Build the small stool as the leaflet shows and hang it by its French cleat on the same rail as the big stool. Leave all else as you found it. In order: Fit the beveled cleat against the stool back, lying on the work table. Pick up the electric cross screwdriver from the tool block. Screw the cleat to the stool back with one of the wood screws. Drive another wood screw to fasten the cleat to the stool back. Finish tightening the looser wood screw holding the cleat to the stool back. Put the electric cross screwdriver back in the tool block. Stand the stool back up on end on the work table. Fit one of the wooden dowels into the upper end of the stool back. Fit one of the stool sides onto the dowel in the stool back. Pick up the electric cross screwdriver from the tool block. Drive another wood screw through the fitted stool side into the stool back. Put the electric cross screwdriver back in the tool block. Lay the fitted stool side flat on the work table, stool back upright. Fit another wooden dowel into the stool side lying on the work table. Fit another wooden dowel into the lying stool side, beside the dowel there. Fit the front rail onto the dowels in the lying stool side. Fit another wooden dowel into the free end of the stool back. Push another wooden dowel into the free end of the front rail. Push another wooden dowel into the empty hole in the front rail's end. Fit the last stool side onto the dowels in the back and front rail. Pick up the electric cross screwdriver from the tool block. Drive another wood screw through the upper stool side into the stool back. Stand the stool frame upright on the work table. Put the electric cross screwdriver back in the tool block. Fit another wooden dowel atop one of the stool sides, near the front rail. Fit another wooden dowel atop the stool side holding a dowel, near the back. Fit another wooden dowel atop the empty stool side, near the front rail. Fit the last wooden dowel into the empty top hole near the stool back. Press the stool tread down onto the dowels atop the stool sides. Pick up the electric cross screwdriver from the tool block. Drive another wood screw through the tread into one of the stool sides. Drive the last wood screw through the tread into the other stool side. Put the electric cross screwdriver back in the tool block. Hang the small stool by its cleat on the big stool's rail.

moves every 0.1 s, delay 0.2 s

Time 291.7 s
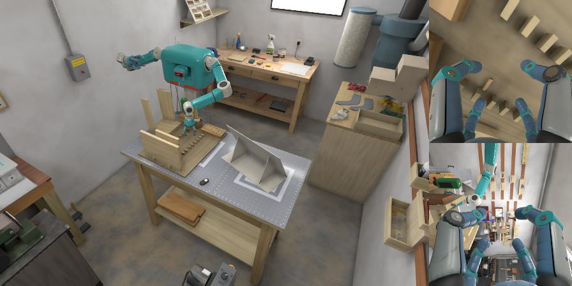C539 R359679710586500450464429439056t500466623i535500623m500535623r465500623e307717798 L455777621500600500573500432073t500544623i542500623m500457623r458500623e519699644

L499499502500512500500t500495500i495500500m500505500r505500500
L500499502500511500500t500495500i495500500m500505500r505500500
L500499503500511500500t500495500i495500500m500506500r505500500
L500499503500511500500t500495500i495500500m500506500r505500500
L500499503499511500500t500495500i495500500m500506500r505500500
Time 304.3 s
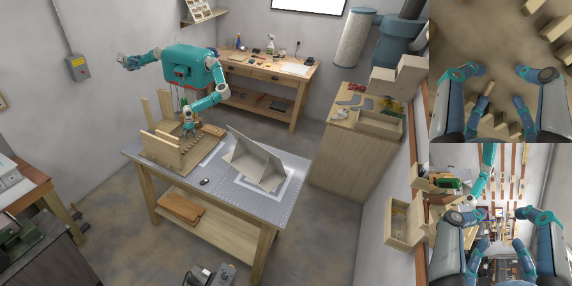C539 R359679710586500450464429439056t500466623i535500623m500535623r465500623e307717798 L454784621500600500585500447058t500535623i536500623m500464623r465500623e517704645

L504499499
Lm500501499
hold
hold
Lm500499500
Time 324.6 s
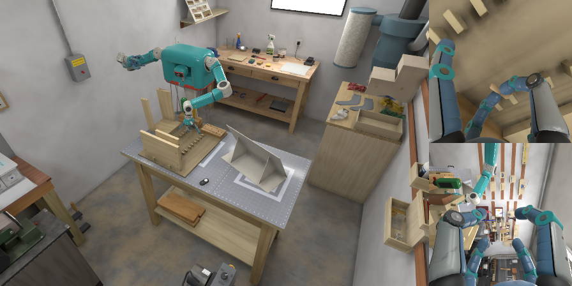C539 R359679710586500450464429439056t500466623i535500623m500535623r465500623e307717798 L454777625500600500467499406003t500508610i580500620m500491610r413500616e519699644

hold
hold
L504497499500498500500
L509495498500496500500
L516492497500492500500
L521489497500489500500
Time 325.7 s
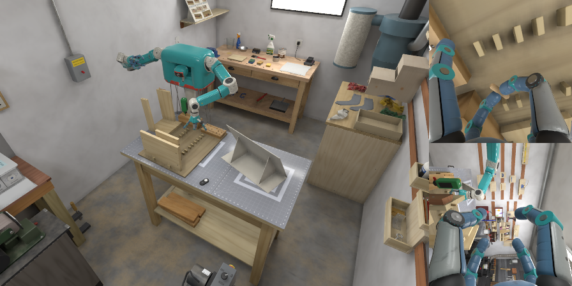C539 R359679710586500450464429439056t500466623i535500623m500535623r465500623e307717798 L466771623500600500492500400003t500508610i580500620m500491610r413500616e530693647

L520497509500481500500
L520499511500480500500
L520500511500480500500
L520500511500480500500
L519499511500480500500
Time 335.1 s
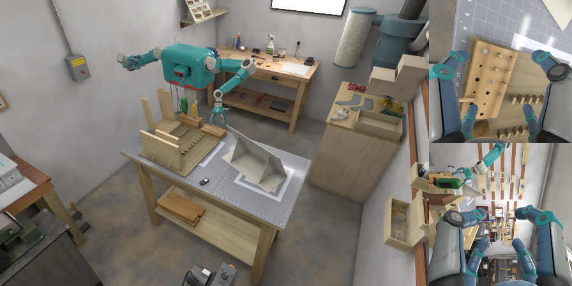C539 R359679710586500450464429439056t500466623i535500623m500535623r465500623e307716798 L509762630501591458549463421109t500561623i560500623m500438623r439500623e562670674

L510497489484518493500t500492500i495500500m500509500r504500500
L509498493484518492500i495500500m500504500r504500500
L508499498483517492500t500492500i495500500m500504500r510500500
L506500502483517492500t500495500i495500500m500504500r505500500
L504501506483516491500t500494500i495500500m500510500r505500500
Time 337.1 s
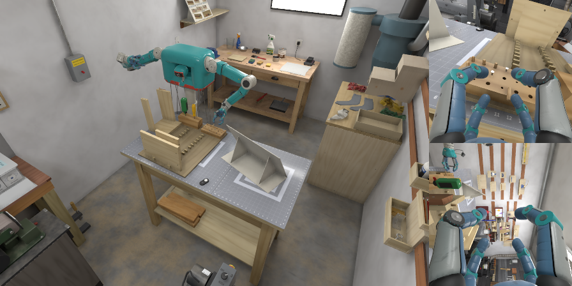C539 R359679710586500450464429439056t500466623i535500623m500535623r465500623e307716798 L506770650460518410444417508046t500528623i531500623m500469623r469500623e566701678

L497507509491506494500t500495500i495500500m500506500r506500500
L498507508492505494500t500496500i495500500m500506500r506500500
L498507505494504495500t500496500i495500500m500506500r506500500
L497509502496503497500i495500500
L497510499497501498500t500497499i496500499m500505498r505500498
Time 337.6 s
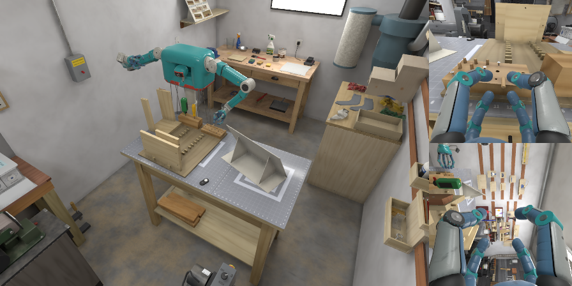C539 R359679710586500450464429439056t500466623i535500623m500535623r465500623e307717798 L504774655452509413437427527030t500521623i523500623m500478624r478500624e565709679

L497509497499500499500t500494498i491500497m500509496r509500496
L499506498t500500501i499500500m500501500r501500500
L500502499t500502501m500498501r498500501
Lr496500502
Lt500501500
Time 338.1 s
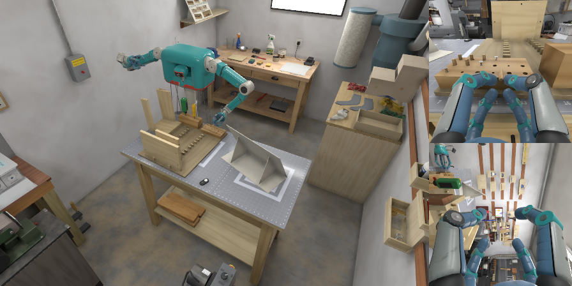C539 R359679710586500450464429439056t500466623i535500623m500535623r465500623e307717798 L503779654451507413436430531019t500517623i517500622m500484622r485500622e563714680

hold
L499499499
L497499497500501500500
L496498495t500499500i499500500m500501500r501500500
L495498493
L495498493t500498499i497500499m500502499r503500499
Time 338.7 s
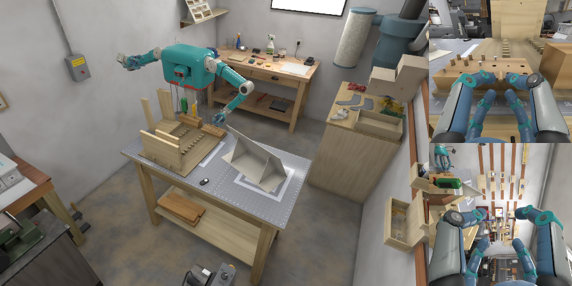C539 R359679710586500450464429439056t500466623i535500623m500535623r465500623e307717798 L502779653450507414436429531023t500519623i518500623m500482623r482500623e563714679

L496499495t500494498i492500497m500507497r508500497
L497499496t500498499i498500499m500502499r503500499
L498499496t500496499i495500498m500505498r506500498
L499499497t500502501i503500502m500497502r496500502
hold
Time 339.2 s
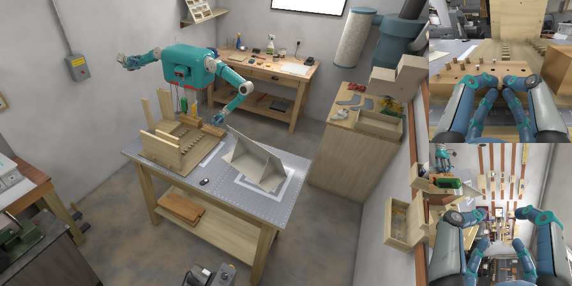C539 R359679710586500450464429439056t500466623i535500623m500535623r465500623e307717798 L500779650450507414436429531015t500514622i514500621m500486621r487500622e562714678

Lt500503501
Lr496500501
hold
Li501500500r497500501
Lt500499500i498500500m500501500r499500501
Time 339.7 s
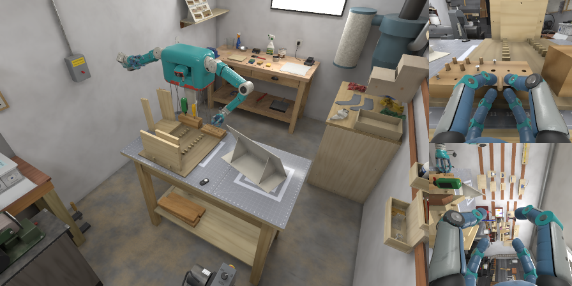C539 R359679710586500450464429439056t500466623i535500623m500535623r465500623e307717798 L500779649450507414436429531020t500517623i516500623m500484623r484500623e562714678

Lt500496500i495500500m500505500r503500501
Lt500496500r504500500
Lt500496500i495500500m500505500r505500500
Lt500496500i495500500m500505500r506500500
Lt500496500i495500500m500505500r505500500
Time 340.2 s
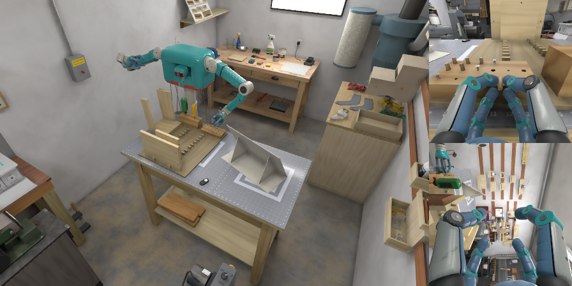C539 R359679710586500450464429439056t500466623i535500623m500535623r465500623e307717798 L500779649450507414436429531012t500513623i512500623m500487623r486500623e562714678

Lt500496500i494500500m500505500r506500500
Li499500499m500506499r501500499
Lt500496498i492500496m500507496r507500496
Lt500491494i485500490m500514491r515500491
Lt500487491i479500486m500519486r521500487
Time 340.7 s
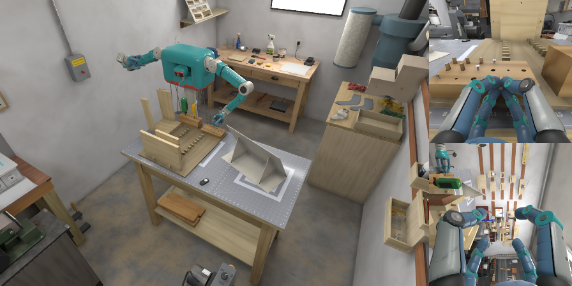C539 R359679710586500450464429439056t500466623i535500623m500535623r465500623e307717798 L500779649450507414436429531005t500510624i509500624m500491624r490500624e562714678

Lr520500487
Lm500518488
Li481500488m500517489
hold
hold
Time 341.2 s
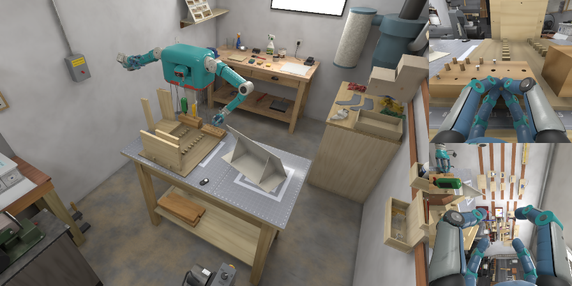C539 R359679710586500450464429439056t500466623i535500623m500535623r465500623e307717798 L500779649450507414436429531002t500509622i507500623m500493622r492500623e562714678

hold
L500496501
L501493502
L501491501e500494497
L501491501
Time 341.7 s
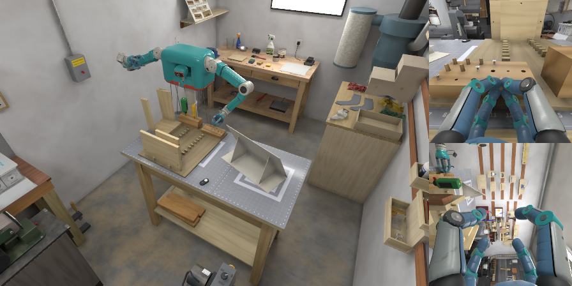C539 R359679710586500450464429439056t500466623i535500623m500535623r465500623e307717798 L500778649450507414436429531002t500509622i507500623m500493622r492500623e562714678

L500493500
hold
hold
hold
L501493501
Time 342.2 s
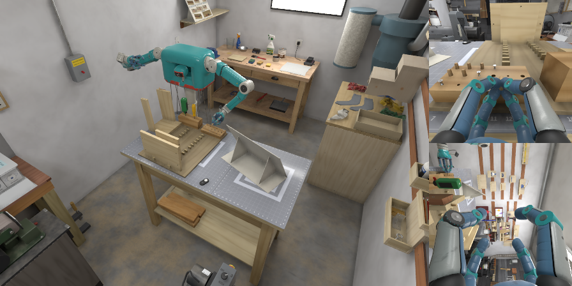C539 R359679710586500450464429439056t500466623i535500623m500535623r465500623e307716798 L500775649450507414436430531002t500509622i507500623m500493622r492500623e562711677

L502487500502499502500
L505485497507495506500
L509484494513491510500
L513485492517488512500
L514486490519487514500
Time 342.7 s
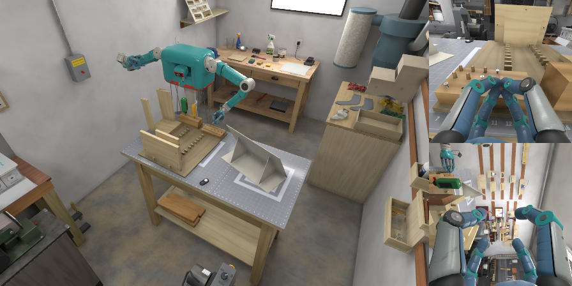C539 R359679710586500450464429439056t500466623i535500623m500535623r465500623e307716798 L502771648454511412439424523002t500509622i507500623m500493622r492500623e564707677

L515486485520487514500i482501488r519501487
L515486480519486513500i482501488r519501487
L515486474519485513500i482501488r519501487
L514487470520485513500i481501488r519501488
L513488470520485512500i482501488r519501488
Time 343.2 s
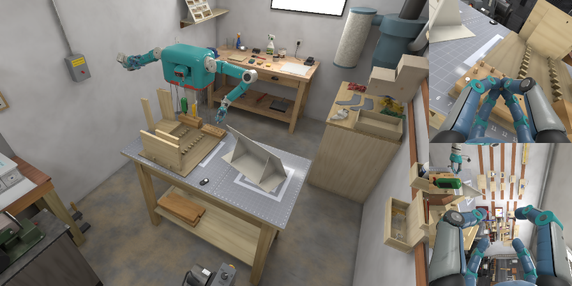C539 R359679710586500450464429439056t500466623i535500623m500535623r465500623e307716798 L510764640471533410460411479002t500509622i507500623m500493622r492500623e567690677

L510489473519484511500i482501488r519501488
L507490478519483511500i482502488r519502488
L503491482519482511500i482502488r519502488
L499494488519482510500i482502488r519502488
L496496494519482510500i482502488r519502488
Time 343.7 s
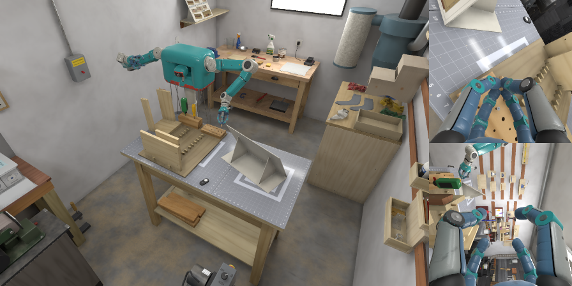C539 R359679710586500450464429439056t500466623i535500623m500535623r465500623e307717798 L515760626486560421492420441002t500509622i507500623m500493622r492500623e566671678

L494498500518481509500i482502488r519502488
L492499504518481509500i482502488r519502487
L491501510518481509500i482502488r519502487
L490501514518480508500i482502488r519502487
L488501516518479507500i482502488r519502488
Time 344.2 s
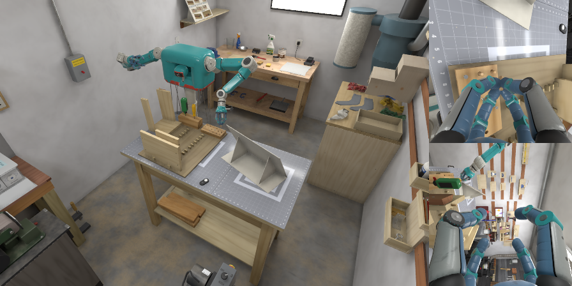C539 R359679710586500450464429439056t500466623i535500623m500535623r465500623e307716798 L512759625497582443529446421002t500509622i507500623m500493622r492500623e564667678

L486499516518479506500i482502488r519502488
L484497514518479506500i482502488r519502488
L482495513518479506500t500487492i482502488r519502488
L480492512517480505500i482502488r519502488
L478489511517480504500i482502488r519502488e489506485
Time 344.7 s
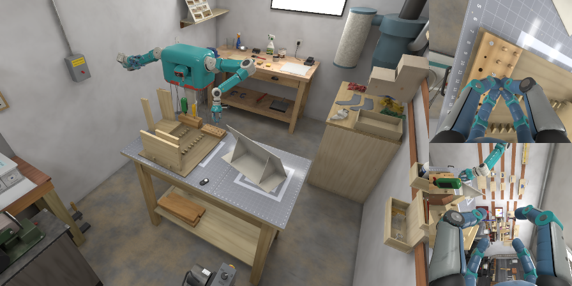C539 R359679710586500450464429439056t500466623i535500623m500535623r465500623e307716798 L505759633503596473565477427002t500509622i507500623m500493622r492500623e562670673

L473486508514480504500i482502488r519502488e484506482
L466482504510480503500i482502488m499516490r519502488
L459477499506481502500i482502488r519502488
L453472495503482500500i482503488r519503488
L449470493500482499500i482503488r519503488
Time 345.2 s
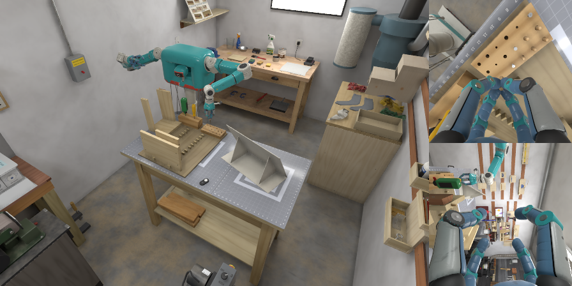C539 R359679710586500450464429439056t500466623i535500623m500535623r465500623e307717798 L490752637501600498588498453002t500509622i507500623m500493622r492500623e555674664

L447469493499482499500i482503488r519503488
L447468493499482499500i482503488m499516489r519503488
L448468492499482499500i482503488m499516489r519503488
L448468492499482500500i482503488m499516489r519503488
L447468493499482500500i482503488m499516490r519503488
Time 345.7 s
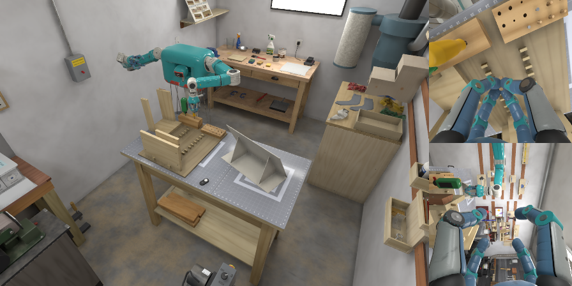C539 R359679710586500450464429439056t500466623i535500623m500535623r465500623e307717798 L462736633503600498599497485002t500509622i507500623m500493622r492500623e534679649

L447468493499482499500i482503488m499516490r519503488
L447468493499482499500i482503488m499516490r519503488
L447468492498482499500i482503488m499516490r519503488
L448468492498482499500i482503488m499516490r519503488e440482504
L448469493499482499500i482503488m499516490r519503488e439481510
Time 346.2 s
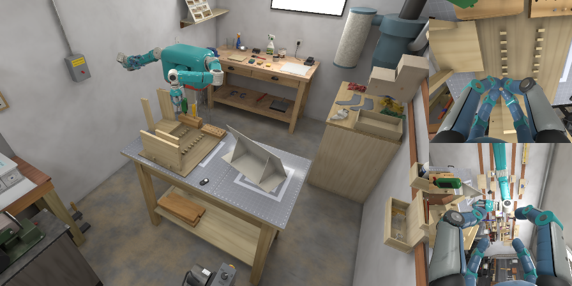C539 R359679710586500450464429439056t500466623i535500623m500535623r465500623e307717798 L433719628505600498598495520002t500509622i507500623m500493622r492500623e504675641

L449470493499482500500i482503488m499516490r519503488e441481516
L456478494498485500500i482503488m499516490r519503488e446488518
L467487495498488499500i482503488m499516490r519503488e456494518
L483494497499493500500i482503488m499516490r519503488e476497511
L496497499i482503488m499516490r519503488
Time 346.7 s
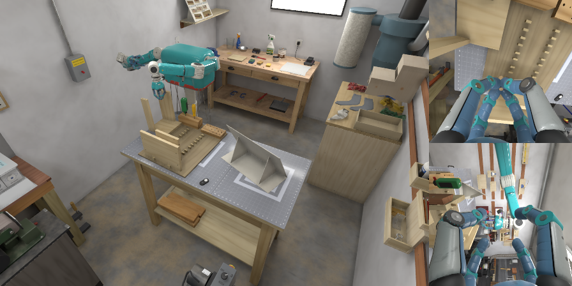C539 R359679710586500450464429439056t500466623i535500623m500535623r465500623e307716798 L406706624508600498587494549002t500509622i507500623m500493622r492500623e472666647

Li482503488m499516490r519503488
Li482503488m499516490r519503488
Li482503488m499516490r519503488 B500500499
Li482503488m499516490r519503487 B499500491
Li482503488m499516490r519503487 B496500475
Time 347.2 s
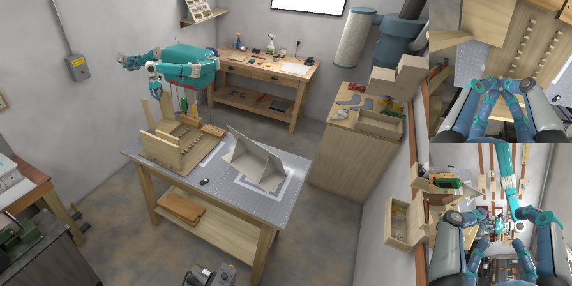C539 R359679710586500450464429439056t500466623i535500623m500535623r465500623e307716798 L404705623508600498585494552002t500509622i507500623m500493622r492500623e466666650

L500498502i482503488m499516490r519503487 B493500456
R501498505 Li482503488m499516490r519503488 B491499444
Li482503488m499516490r519503488 B491497437
L499499500i482503488m499516490r519503488 B491495433
Li482503488m499516490r519503487 B491494434
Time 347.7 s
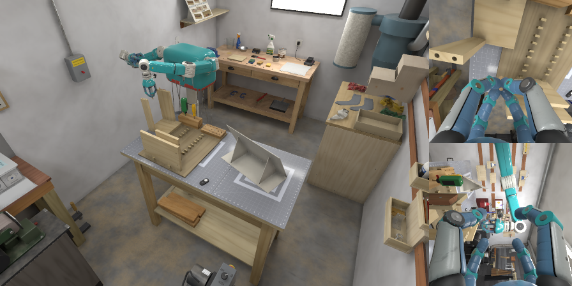C539 R356678723579500439457429444056t500466623i535500623m500535623r465500623e315717814 L390705632508600497591494541002t500509622i507500623m500493622r492500623e456666650

Lt500486491i482503488m499516490r519503487 B493492443
Li482503488m499515490r519503487 B495490458
L501499500i482503488m499515490r519503488 B497488477
L501500498i482503488m499516491r519503488
R502499499 L503499499i482503488m499516491r519503488
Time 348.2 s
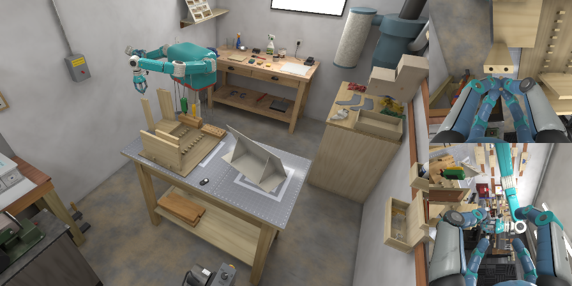C539 R354679741568500427448429452056t500466623i535500623m500535623r465500623e330717839 L372705645507600496597494526002t500508622i507500623m500493622r492500623e439665652

L503498501i482503488m499516491r519503488
R502498502 Li482503488m499516490r519503488
Li482503488m499516490r519503488
Li482503488m499516490r519503488
Li482503488m499516490r519503488
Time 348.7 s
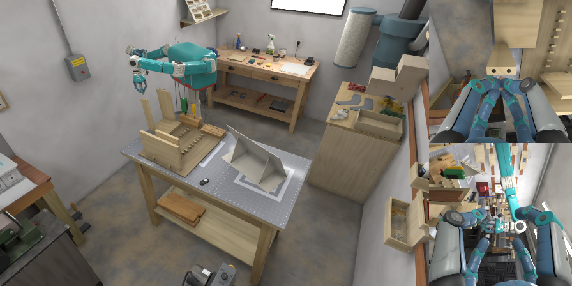C539 R355678742567500426448429453056t500466623i535500623m500535623r465500623e332717841 L371705646507600496597494524002t500508622i507500623m500493623r492500623e438666652

Li482503488m499516490r519503488
Li482503488m499516490r519503488
L501499501i482503488m499516490r519503488 B500500500
L498507501i482503488m499516490r519503488
L497514505i482503488m499516490r519503488
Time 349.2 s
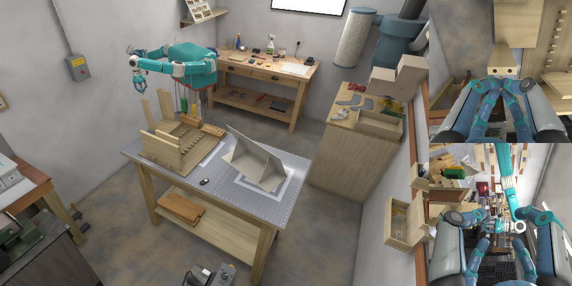C539 R355679742567500426447429453056t500466623i535500623m500535623r465500623e333717842 L371705646507600496597494524002t500508622i507500623m500493623r492500623e438666652

L497512502i482503489m499516490r519503488
R499499498 Li482503489m499516490r519503488
Li482503488m499516490r519503488
Li482503488m499516490r519503488
L503498502i482503488m499516490r519503488
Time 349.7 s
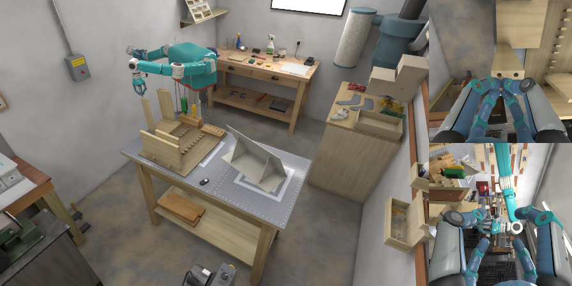C539 R354679742567500426447429453056t500466623i535500623m500535623r465500623e333716842 L369710646507600496597494524002t500508622i507500623m500493623r492500623e437668653

Li482503488m499516490r519503488
L500500499i482503489m499516490r519503488
R501499500 L499501500i482503489m499516490r519503488
L499502502i482503489m499516490r519503488
L498502502i482503488m499516490r519503488
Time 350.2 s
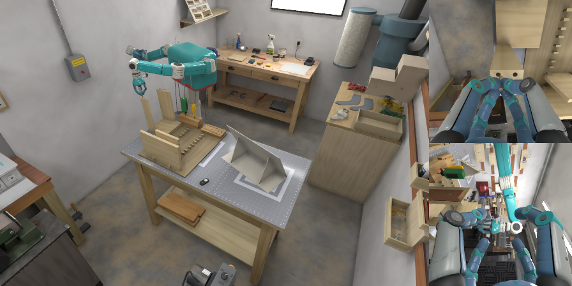C539 R354679741567500426447429453056t500466623i535500623m500535623r465500623e333716842 L369710646507600496597494524002t500508622i507500623m500493623r492500623e437668652

R501499502 L498503501i482503488m499516490r519503488
L499504500i482503488m499516490r519503488
L500504500i482503488m499516489r519503488
L501504500i482503488m499516489r519503488
L502504501t500487492i482503488m499516490r519503488
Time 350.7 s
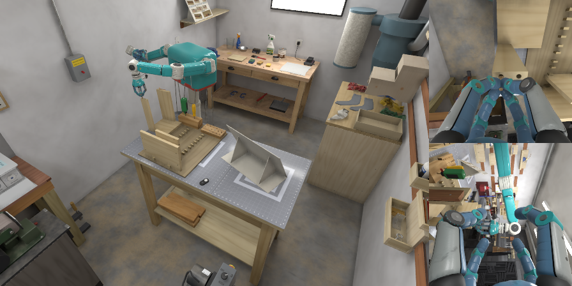C539 R355679742567500426447429453056t500466623i535500623m500535623r465500623e333717842 L368713646507600496597494524002t500508622i507500623m500493623r492500623e436670653

L503504500i482503488m499516490r519503488
L503505499i482503488m499516490r519503488
L503506498i482503488m499516490r519503488
L503508498i482503488m499516490r519503488
L503509499i482503488m499516490r519503488
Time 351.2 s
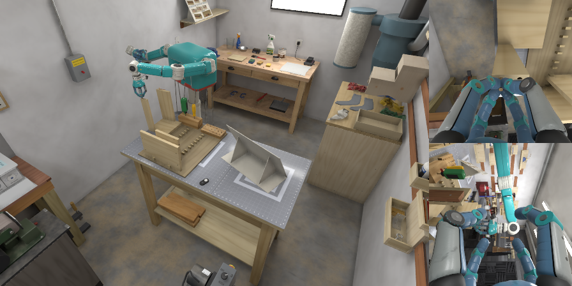C539 R355679742567500426447429453056t500466623i535500623m500535623r465500623e333717842 L368714647506600496597495524002t500508622i507500623m500493622r492500623e437671652

L503510498i482503488m499516490r519503488
L503511498i482503488m499516490r519503488
L503511498i482503489m499516491r518503489
Lt500489493i481500488m500518488r519500488
hold
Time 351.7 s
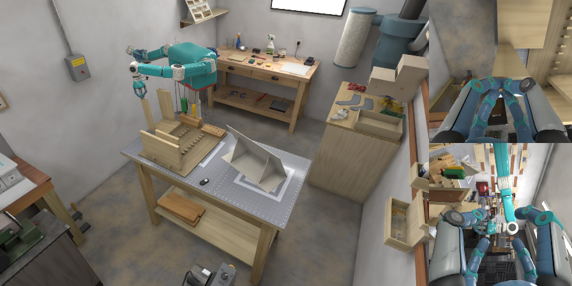C539 R355679742567500426447429453056t500466623i535500623m500535623r465500623e333717842 L369716647506600495597495524002t500508622i507500622m500493622r492500622e437672652

hold
hold
L503507498t500493497i488500494m500511494r512500494
L503505499t500499499i498500499m500502499r502500499
L502503499t500501500i501500500m500499500r499500500
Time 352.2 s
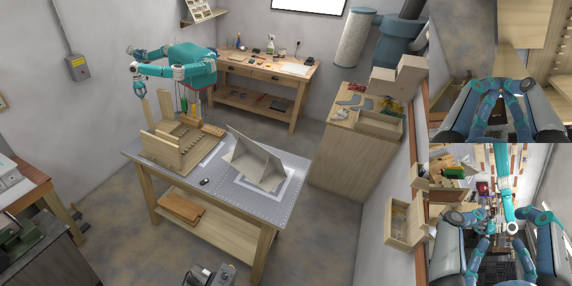C539 R355679742567500426447429453056t500466623i535500623m500535623r465500623e333717842 L369716646506600495597495524002t500508622i507500622m500493622r492500622e437672652

L502500499i500500499m500501500
L502497499t500501500i500500499m500500499r499500500
L501496500r500500499
Lt500508500i508500500m500492500r492500500
L501497501500501500500t500511500i513500499m500486500r489500500
